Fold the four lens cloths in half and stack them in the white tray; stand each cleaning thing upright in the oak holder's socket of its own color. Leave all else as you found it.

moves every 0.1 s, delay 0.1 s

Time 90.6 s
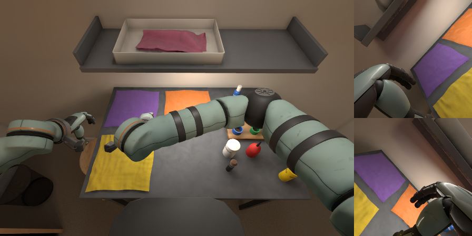C555 R474621322501600508501492600057t513504604i518574605m503574605e546578310 L424621323500600508499508400058t513496604i518426605m504425605e368576245 E500552

R486539487497499500500 L487539486496499500500
R487540489496499501500 L488540487496499500500
R488541490497499501500 L490541490497499500500
R491541492498499501500 L493542492498499500500
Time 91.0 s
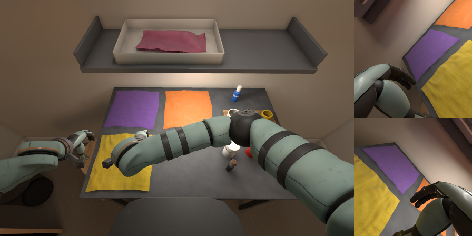C555 R467643317501600502500498600058t513504604i518574605m503574605e540586304 L418643317500600502500502400058t513496604i518426605m504425605e371581238 E500552

R494541495498500501500 L495541493498500501500
R497537497e494519483 L497537496499500501500
R500531498e497520483 L499531498
R501522499e499516486 L501522499
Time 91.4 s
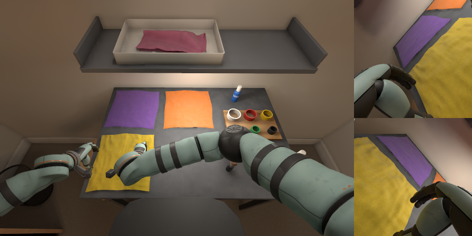C555 R465660315500600500500500600058t513504604i518574605m503574605e536594297 L416660315500600500500500400058t513496604i518426605m504425605e376590235 E500552

R501514499e499510490 L501513499
R501506499e500505495 L501506499
hold
hold
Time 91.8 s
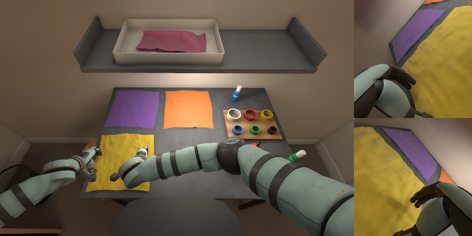C555 R465664316500600500500500600058t513504604i518574605m503574605e536597294 L416664315499600500500500400058t513496604i518426605m504425605e377592235 E500552

hold
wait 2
R502499500 L502498500
hold
L501498500
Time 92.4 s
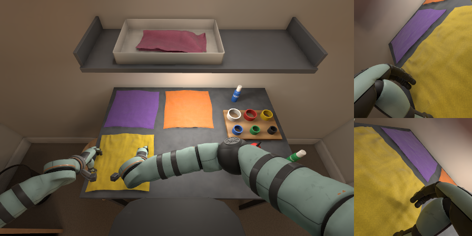C555 R465664316500600500500500600058t513504604i518574605m503574605e537597294 L416664316500600501500501400058t513496604i518426605m504425605e377592235 E500552

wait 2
L501499499
R501504499 L501504499
R501509500 L501509500
R500509500 L500509500
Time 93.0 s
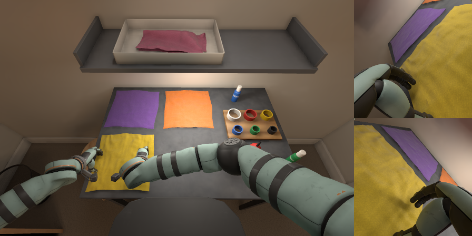C555 R465666316500600500500500600058t513504604i518574605m503574605e536598294 L416667316500600500500500400058t513496604i518426605m504425605e378594236 E500552

R500508500 L500507500
R501505500 L501504500
R501502499 L501502499
L501502499t500499500
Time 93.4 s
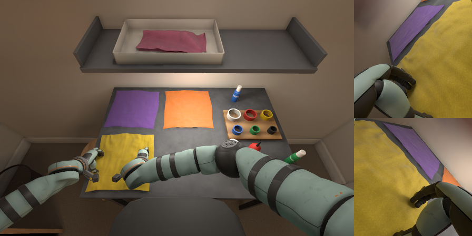C555 R464669317500600500500500600057t512504604i518574605m503575605e535598293 L416669317499600501500501400058t512497604i518426605m504426605e379595236 E500552

hold
Rm500500501 L501501499
R502501499
hold
L501500499
Rt500499500 Lm500499501
R501501500
hold
Lt501499501
Rm500501501
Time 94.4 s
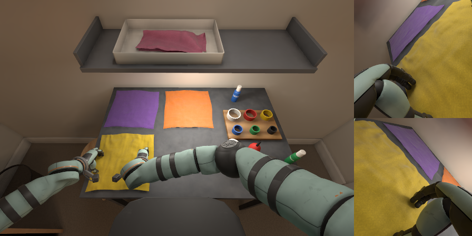C555 R464669317500600501500499600058t512504604i518574605m503574605e535598293 L416668316499600501500501400058t512496605i518426605m503425605e379595236 E500552

Rt501499500
Lt501499500
Lt501501500i500502500m500500501
Rt500503500i500496500m500498500 Lt501495500i500505500m500502500
Rt500509500i500491500m500492500 Lt501484499i500512500m500506499
R502500499t500512500i500487500m500488500 Lt502472496i500518498m500511498
Rt500512500i500494500m500494500 Lt502467494i500519497m500513498
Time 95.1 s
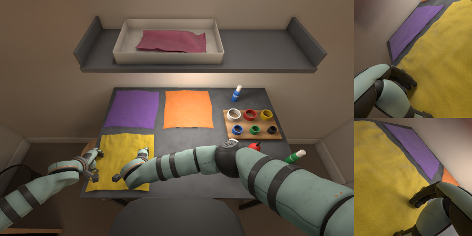C555 R464668317500600501500499600047t513509605i518566605m503571605e535598293 L416668316499600500500500400044t512490605i518437605m503430605e379595236 E500552

R501501499t500504500i500495500m500503500 Lt503468492i499517496m500513498
Rt500503500i500497500 Lt502477492i499515496m500514498
Rt500504500 Lt501490497i500510498
L500500500t499501501i500504500m500506500
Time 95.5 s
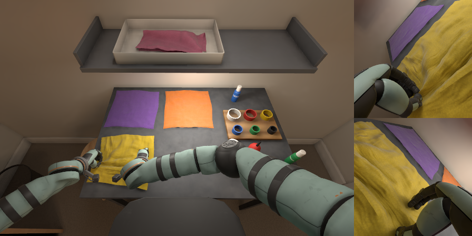C555 R464668316500600500500500600040t512513605i518561605m503571605e535598293 L416669316500600501500501400002t515463600i517451603m503447602e379595236 E500552

Rt501505500 Lt499503502i500503500m500502501
Rt501506499i500497500m500498500 L500501499t498505503i500502501m500501502
Rt502518496i500489497m500493499 Lt498506503i500501501
Rt503529492i500482495m500489499 L501502499t498506502
R501501500t503528490i499482494m500487498
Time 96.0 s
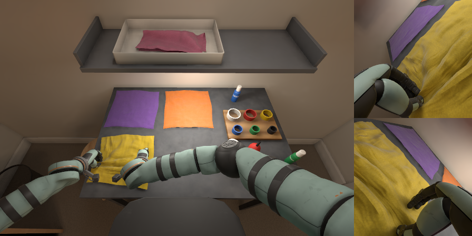C555 R464669316500600500500500600018t514528602i518551603m503568605e535598293 L416669317500600501500501400006t514469603i517452604m503449604e379595236 E500552

R501501499t501517494i499489497m500488498 Lt499503501i501499501m500500501
Rt500505499i500495499m500492499 L500501498t499503501
R501501498t500500501i500497500m500496500 Lt499504501i501498501
Rt500497502i500498501m500498501 Lt499503501
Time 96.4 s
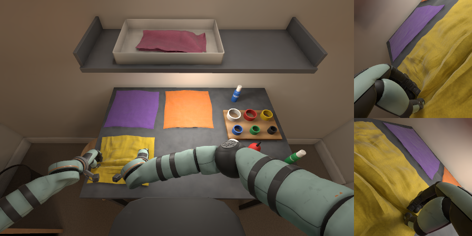C555 R464669317500600501500499600006t514535600i517547603m503560604e535598293 L416669317500600501500501400008t514471603i518452604m503449604e379595236 E500552

Rt500496502i500499501
Rt499495502i500500501 Lt499503501
R501502498t499495502i500501501 L501501498i500498501
hold
Rt500496501i500502501m500499501
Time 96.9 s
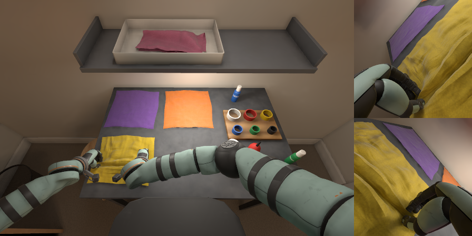C555 R464669317500600501500499600011t513530603i517547604m503560604e535598293 L416669317499600501500501400008t513472603i518452605m503449605e379595236 E500552

hold
Rt500495501
hold
Ri501503501
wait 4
Rt499496501
hold
Rt499497501
Rt500505499i500497499m500496500 Lt500494499i500503499m500503500
Rt501515495i499491496m500493499 Lt501484494i499510496m500506498
Rt503524489i499485493m501489497 Lt503475488i499517492m501510496
Rt503522489i499486493m501489497 Lt503477489i499516493m501510496
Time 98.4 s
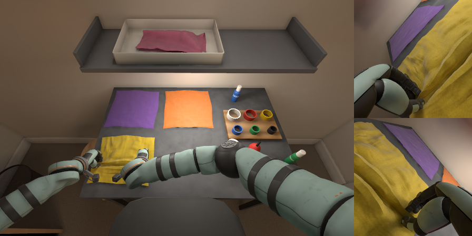C555 R464669317500600501500499600007t513533602i517545603m503560604e535598293 L416669316500600501500501400000t513466602i517455604m503451604e379595236 E500552

Rm501489497 L500500498
Rt503521489i498485493
Rt503521489i498483492m500496499 Lt503478488i499517492m500507497
Rt503521489m500497500 Lt503477488m500508497
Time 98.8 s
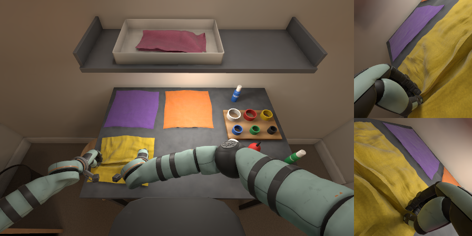C555 R464669317500600501500499600000t513536602i519545604m504549602e535598293 L416669316500600501500501400000t514465602i518455604m504455603e379595236 E500552

Rt503521489i497483492
Ri498482492 Li499518491
Rt504522489m500497500 Lt503476488m500508496
R502502498i498481491m500496499 L500500499
R502500498t504523488 L500498499
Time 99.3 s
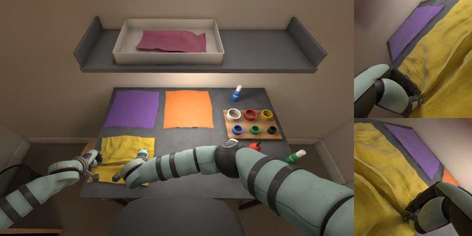C555 R464669317500600501500499600000t512536602i518545605m504548603e535598293 L416668316500600501500501400000t514465603i517455604m503456604e379595236 E500552

R502497498i498480490m500496498e503504497 L500495499t503476487i499519491m501508496
R502492499t504524487 L500491499
R502488500i498480490 L501488499
R502487499 L501487499i499520490
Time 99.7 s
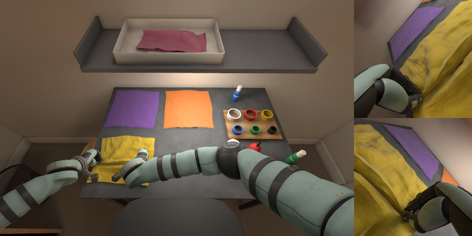C555 R465665316500600500500500600000t513536602i518544605m504547602e537599293 L416665316500600501500501400000t514464602i517456605m503457604e378594235 E500552

R501488499 L500487499
R501489499i498479490m500496499 L500489499
R501491499 L500491499t503476487m501507496
R501494499t504525487 L500493499
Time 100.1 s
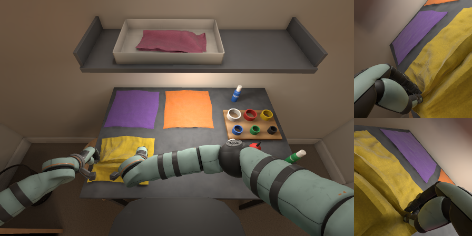C555 R465662316500600500500500600000t512535603i518544605m504547603e538599293 L416661316500600501500501400000t514463602i517456605m503457604e376591235 E500552

R502495499i498479489m500495498 L501495499
Rt504526486 Lm501508496
Ri498478489
Rt504527486
hold
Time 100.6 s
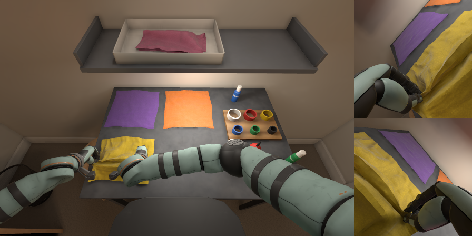C555 R465661316500600500500500600000t512535603i518544606m504546603e538599294 L416660316500600501500501400000t514463602i518455605m504457604e376591236 E500552

Rm500495498
Li498521489
R501499499i497477488
hold
Rt504528485
hold
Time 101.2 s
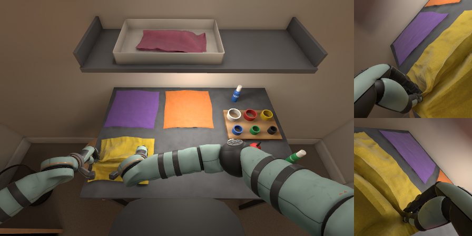C555 R465661316500600500500500600000t513535604i519544606m503546603e538599294 L416660316500600501500501400000t515462602i518456605m504457604e376591236 E500552

Rm501494497
hold
hold
hold
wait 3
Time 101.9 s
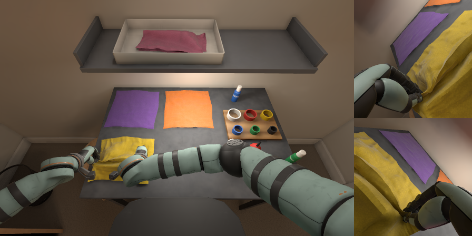C555 R465661316500600500500500600000t513536604i519544606m504546603e538599293 L416660316500600501500501400000t515462602i518455606m504457604e376591235 E500552

hold
hold
hold
hold
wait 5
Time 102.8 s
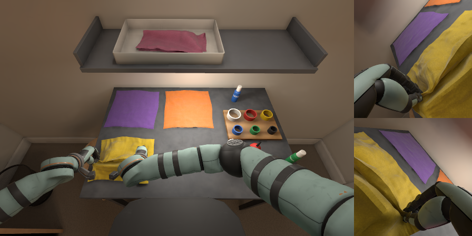C555 R465661316500600500500500600000t513536604i519544606m504546603e538599293 L416660316500600501500501400000t515461602i519455606m504458604e376591235 E500552

hold
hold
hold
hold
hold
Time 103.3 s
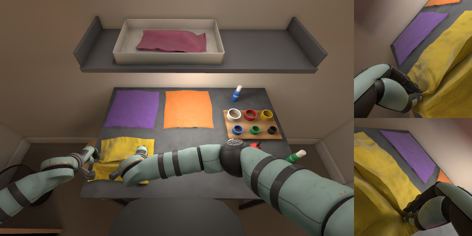C555 R465661316500600500500500600000t513536604i519544606m504546603e538599293 L416660316500600501500501400000t515461602i519455606m504458604e376591235 E500552

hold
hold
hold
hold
